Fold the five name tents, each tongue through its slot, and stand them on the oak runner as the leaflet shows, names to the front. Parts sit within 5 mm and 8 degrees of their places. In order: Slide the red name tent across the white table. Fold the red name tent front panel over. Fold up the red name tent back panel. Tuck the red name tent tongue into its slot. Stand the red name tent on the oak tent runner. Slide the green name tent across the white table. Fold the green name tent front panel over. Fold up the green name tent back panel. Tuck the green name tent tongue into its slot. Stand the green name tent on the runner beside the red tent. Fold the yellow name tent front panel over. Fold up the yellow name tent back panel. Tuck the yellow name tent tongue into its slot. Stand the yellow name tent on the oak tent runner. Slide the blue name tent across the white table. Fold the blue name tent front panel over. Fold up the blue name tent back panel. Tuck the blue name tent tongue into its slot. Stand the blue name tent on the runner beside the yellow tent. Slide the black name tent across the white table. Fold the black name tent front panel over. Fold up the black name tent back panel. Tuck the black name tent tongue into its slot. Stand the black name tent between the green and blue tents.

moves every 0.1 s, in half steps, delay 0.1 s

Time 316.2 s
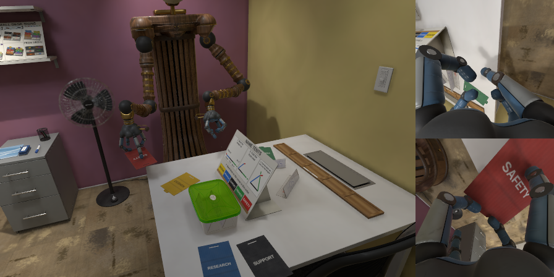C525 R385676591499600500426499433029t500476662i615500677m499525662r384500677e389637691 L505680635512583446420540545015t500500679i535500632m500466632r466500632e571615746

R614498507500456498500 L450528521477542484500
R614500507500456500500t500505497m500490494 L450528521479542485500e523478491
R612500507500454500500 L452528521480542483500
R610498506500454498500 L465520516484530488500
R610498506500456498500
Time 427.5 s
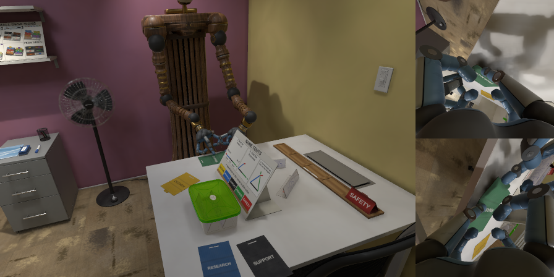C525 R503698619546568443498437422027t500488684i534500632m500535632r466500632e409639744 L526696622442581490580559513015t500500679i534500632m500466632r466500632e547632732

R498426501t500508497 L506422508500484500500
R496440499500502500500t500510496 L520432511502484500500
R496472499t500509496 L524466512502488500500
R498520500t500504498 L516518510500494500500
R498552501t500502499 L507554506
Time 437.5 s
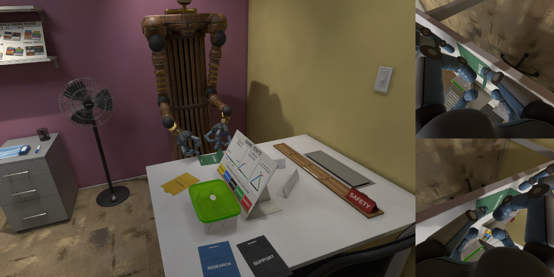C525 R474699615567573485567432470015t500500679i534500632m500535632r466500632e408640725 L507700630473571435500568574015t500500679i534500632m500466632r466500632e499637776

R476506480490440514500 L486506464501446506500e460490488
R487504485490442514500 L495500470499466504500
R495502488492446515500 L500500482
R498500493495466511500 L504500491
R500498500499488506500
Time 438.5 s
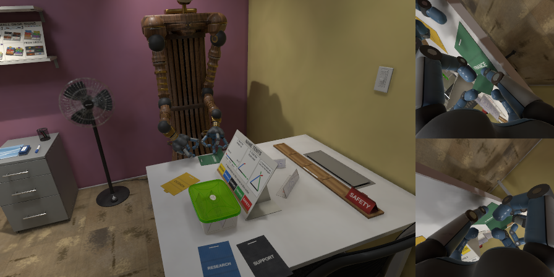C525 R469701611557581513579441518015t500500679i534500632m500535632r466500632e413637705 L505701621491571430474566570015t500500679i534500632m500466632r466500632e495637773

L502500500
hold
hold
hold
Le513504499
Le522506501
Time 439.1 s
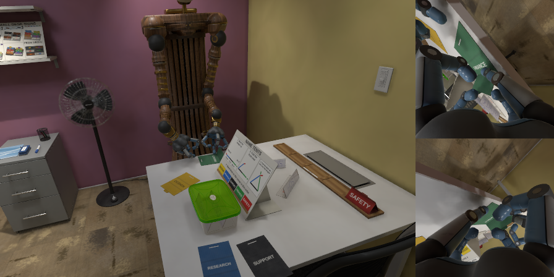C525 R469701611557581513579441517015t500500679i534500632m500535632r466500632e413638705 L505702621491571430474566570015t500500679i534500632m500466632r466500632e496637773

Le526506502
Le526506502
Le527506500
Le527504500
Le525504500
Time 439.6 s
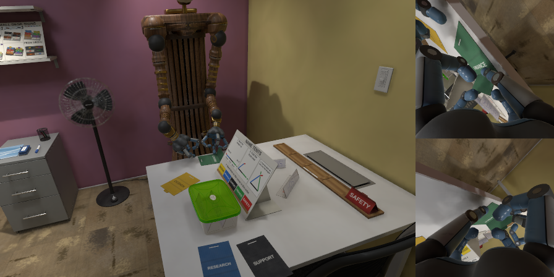C525 R469701611557581513579441517015t500500679i534500632m500535632r466500632e413638705 L505702621491571430474567570015t500500679i534500632m500466632r466500632e503638774

Le523504499
hold
Le521502499
hold
R503500503 L500502502e519502498
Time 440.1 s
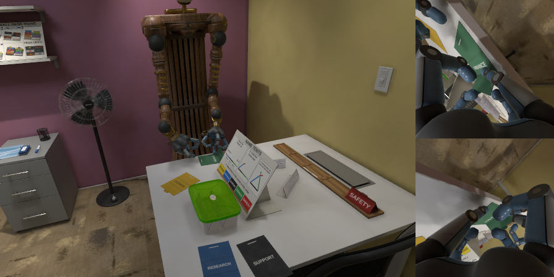C525 R469701611557581513579441517015t500500679i534500632m500535632r466500632e413637705 L505701621491570430474567570015t500500679i534500632m500466632r466500632e507639774

R508506508 L502514509e514502501
R514512512 L500522510e503502503
R512516509 L501516506
R511516507 L501508504
R513510505 Lt500504502
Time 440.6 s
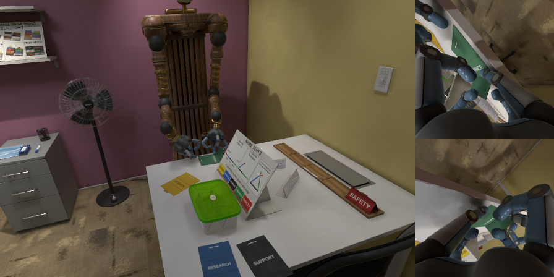C525 R472704613557581513579441517014t500501678i534500632m500535632r466500632e414638706 L505705622491570429474567570011t500496677i534500632m500466632r466500632e508639775

R517504504 Lt500505503
R517500506t500496502 L501504502t500507503
R517498506t500495503 Lt500508504
R513494505
R511488505t500496502
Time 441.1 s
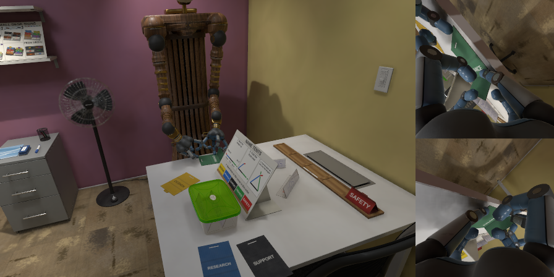C525 R475704613557581513579441517014t500501678i534500632m500535632r466500632e414638706 L506705622491570429474567570011t500496676i534500632m500466632r466500632e508639775

R507486506t500497502 Lt500509505
R507484504t500499500
R505482503 Lt500510506
R507478504t500500499 Lt500511506
R509476504t500504498 Lt500512506
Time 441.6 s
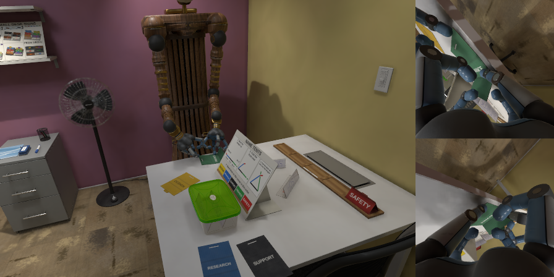C525 R477701614557581513579442517020t500495681i534500632m500535632r466500632e414638707 L506705622491570429474567570011t500497677i534500632m500466632r466500632e508639775

R512472503499498498500t500503499
R516470504497492495500t500504498 Lt500513506
R519472505495484495500t500507497 L497504503t500513507
R523474506494482492500t500508496 L497502503t500513507
R519478507494482492500t500508496 Lt500513506
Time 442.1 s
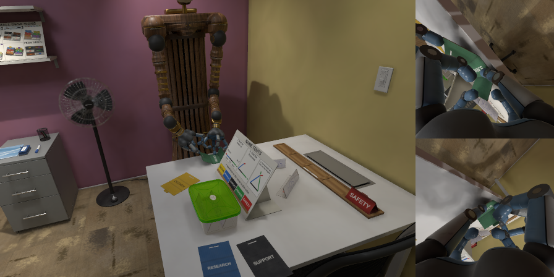C525 R480693614558580514576440525017t500498680i534500632m500535632r466500632e415638705 L506704622491570429474567570013t500499678i534500632m500466632r466500632e508639775

R500494502494482492500t500505497 L499504504t500514506
R477512494492482492500 L499502504
R460530488492482492500t500501499 Lt500512506
R460542486493484494500t500498501 L497504503
R483548492493484494500t500496502
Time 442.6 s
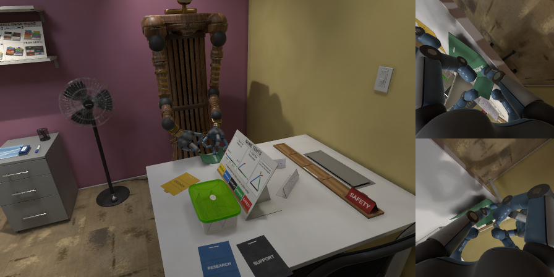C525 R475696613561577519566438542011t500504677i534500632m500535632r466500632e415637702 L506704622491570429474567570016t500501679i534500632m500466632r466500632e508639775

R509544496493482494500
R528522496491484496500
R536496496491484496500
R534476504493484494500
R532464506493484494500
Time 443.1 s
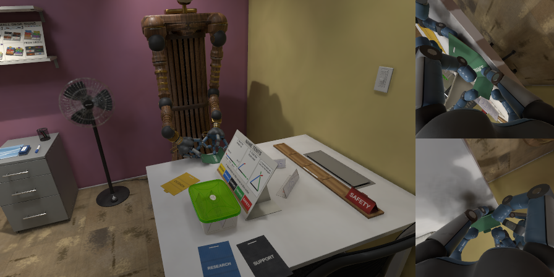C525 R480702612562575524554437556015t500500678i534500632m500535632r466500632e417635696 L506704622491570429474567570016t500501679i534500632m500466632r466500632e508639775

R535466509491484494500
R538474511491482494500
R540484512493482494500 L497504503502502500500
R541490510495484495500 Lt500510504
R539498509497492495500
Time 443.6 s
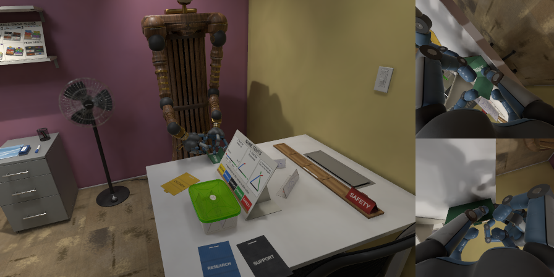C525 R490696614561574529540440569015t500500679i534500632m500535632r466500632e420634693 L506704622491570429475567570016t500501679i534500632m500466632r466500632e508639775

R535502510499498498500
R528506511 L499504504500500500500
R523508508 Lt500509504
R515506506
R503502503 L499502504
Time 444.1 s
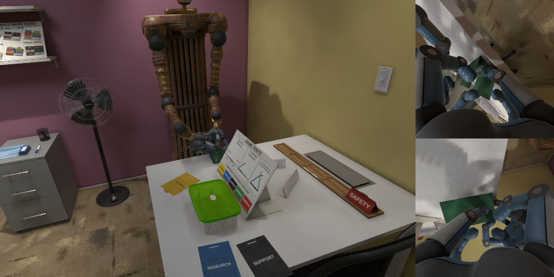C525 R498697616561573530538440570015t500500679i534500632m500535632r466500632e421634693 L506704622491570429475567570016t500502679i534500632m500466632r466500632e508639775

R481492495 Lt500508505
R457488490t500500501 L499502504
R443498488 L497500503t500508504
R443508488500502500500 L498500501t500507503
R461508491503508503500t500499500 L500498500
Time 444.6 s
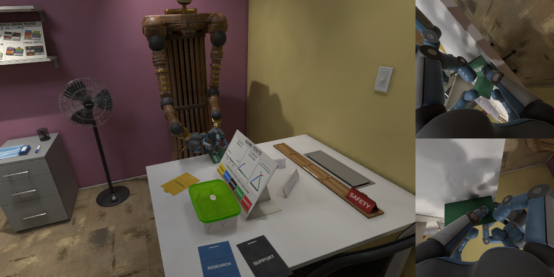C525 R489697613562573529538440570015t500500679i534500632m500535632r466500632e418634693 L506703622491570429475567570017t500503680i534500632m500466632r466500632e508639775

R483502494507514504500 L502494500t500505503
R491498494509516504500t500500499 L502490499t500504502
R493498496509518504500 L502490499t500502501
R497498497507518504500 L505490497t500498499
R499500498507516504500 L505488497t500494497
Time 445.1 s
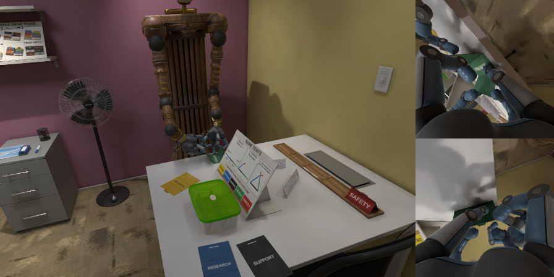C525 R484697611563573526549436559015t500500678i534500632m500535632r466500632e417635695 L506701621491571430475567570022t500507682i534500632m500466632r466500632e509639774

R500500498509516504500 L505488497t500494497
R502498499509518504500 L503488503
R502498499507518504500 L503490521500502502500
R500498498508516502500 L503494540499506504500
R500498498508516502500 L500496549497506503500
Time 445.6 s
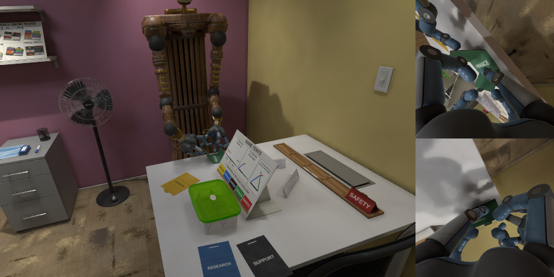C525 R485698610565573521560434545015t500500678i534500632m500535632r466500632e417635697 L507699624489570430475566570015t500501679i534500632m500466632r466500632e507639778

R503498497507518504500 L503494546497506503500
R503498497507518504500 L515492532499506504500
R501500496509518504500 L528490521499506504500
R501500494509518504500 L533488516499506504500
R503498495507516504500 L534490514499506506500
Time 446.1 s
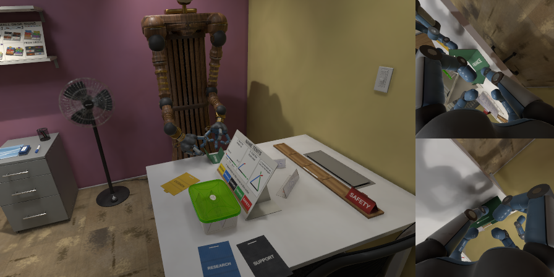C525 R485698608565574516569433528015t500500678i534500632m500535632r466500632e417636698 L511697633483569429477567571015t500501679i534500632m500466632r466500632e504637785

R500498498507516504500 L536490503497506505500
R500498498507518504500 L541492493497506503500
R501498496508518502500 L542494488499506504500
R503498495508516502500 L541492483499506504500
R503498497509516504500 L535494474499506504500
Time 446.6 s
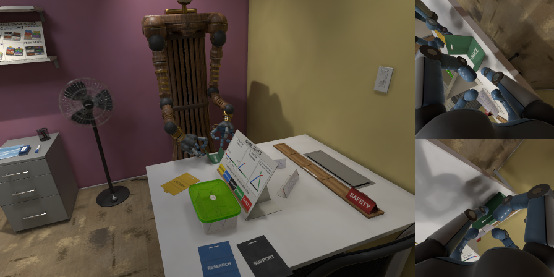C525 R485697607566575511574434510015t500500678i534500632m500535632r466500632e417636700 L522694632476567429478567571015t500501679i534500632m500466632r466500632e509639780

R501498496509518504500 L529496464499506504500
R501498496507518504500 L524498461499506504500
R503498497507516504500 L522496460499506504500
R503498497507516504500 L518496459497506503500
R501500496507518504500 L512498458497506503500
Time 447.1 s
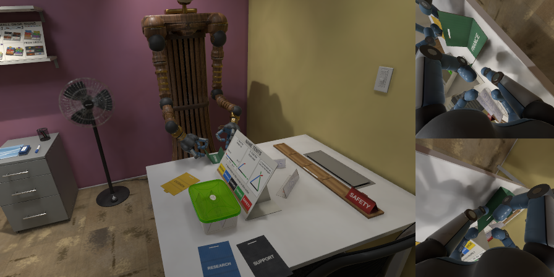C525 R486697605564577507577436492015t500500678i534500632m500535632r466500632e417637701 L529694621469565430480567571015t500501679i534500632m500466632r466500632e518640767

R501500496508518502500 L510498459499506504500
R503498497508516502500 L509498463499506504500
L505498479
hold
R500498502500500500500
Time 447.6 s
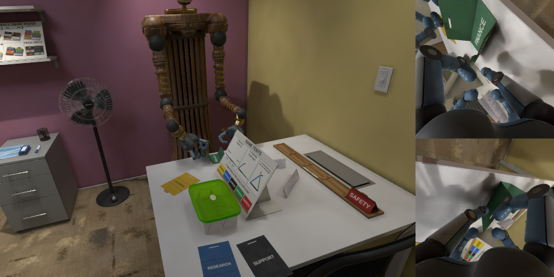C525 R487698603563578504576439479015t500500678i534500632m500535632r466500632e417637702 L530694611464563431481567571015t500501679i534500632m500466632r466500632e524640759

hold
hold
hold
R498498501
hold
hold
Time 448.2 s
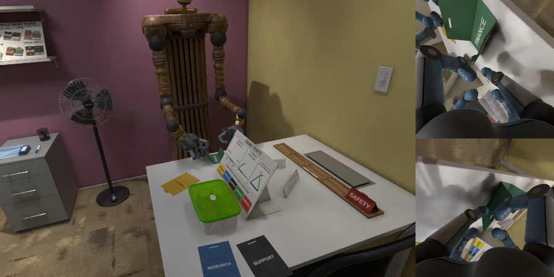C525 R486697603563578504576439479015t500500678i534500632m500535632r466500632e417637702 L530694612464563431481567571015t500501679i534500632m500466632r466500632e524640759

R500498502500502500500 L498500501499506498500
R501498502504512501500 L494502499495532488500
R505498505510524502500 L493502494489560479500
R507498506512530503500 L494502492486574474500
R507496504514532501500 L489502495485584470500
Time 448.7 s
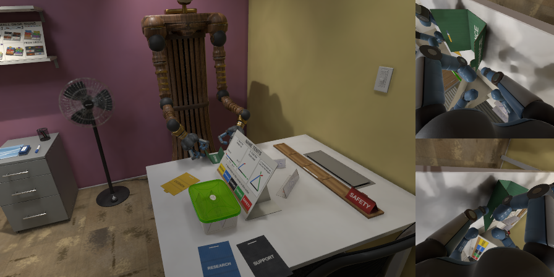C525 R487697604562578499573442464015t500500678i534500632m500535632r466500632e416638705 L528695611449564443518573566015t500501679i534500632m500466632r466500632e530639750

R505496503516532502500 L484500496484594465500
R503496505516532502500 L483498496482598463500
R507494504514530501500 L480496497484590465500
R515490506508518502500 L474492498491554479500
R521488507 L468488494
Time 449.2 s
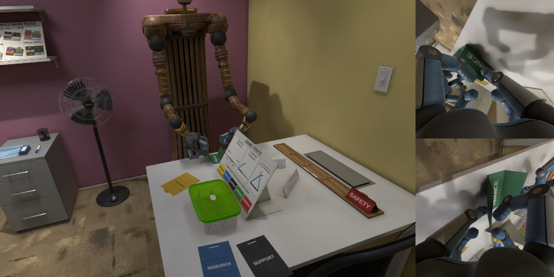C525 R490696604559580493560450438015t500500678i534500632m500535632r466500632e416638709 L522695611438575477573566517015t500501679i534500632m500466632r466500632e542632728

R525490508 L466490496
R527492509 L468494494500500500500
R523496508 L470502495
R519498505t500501500 L474506496
R516500504 L480508497
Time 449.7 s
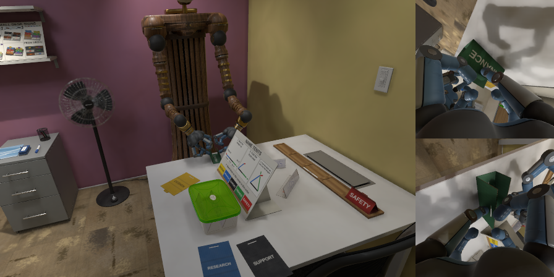C525 R496695606559580493561450438015t500500678i534500632m500535632r466500632e417638708 L514695609438575478574565517015t500500679i534500632m500466632r466500632e540632727

R511502505 L488506499
R505502503t500500501 L494502501t500500499
hold
Rt500499501
Lt500498499
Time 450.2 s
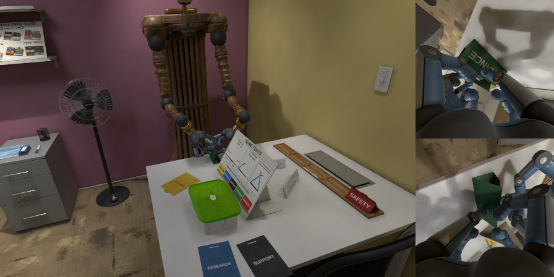C525 R498695606559580493561450438015t500500679i534500632m500535632r466500632e417638708 L513696609438575478574565517015t500500678i534500632m500466632r466500632e540632727

Rt500499500
hold
Rt500498501 L498498501t500499500
Rt500499500 L497498503
Lt500500501
Rt500499500 Lt500501501
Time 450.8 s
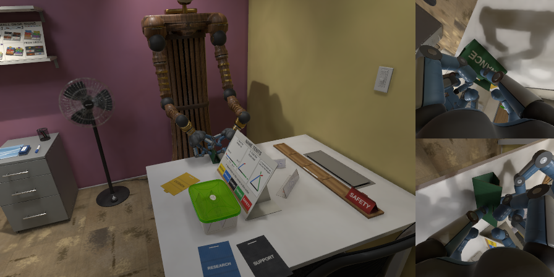C525 R498695606559580493561450438016t500499679i534500632m500535632r466500632e417638708 L512696609438575478574565517013t500498678i534500632m500466632r466500632e540632728

Rt500501499 Lt500502501
hold
R501498502 Lt500502501
R503500503t500501499
Rt500501499
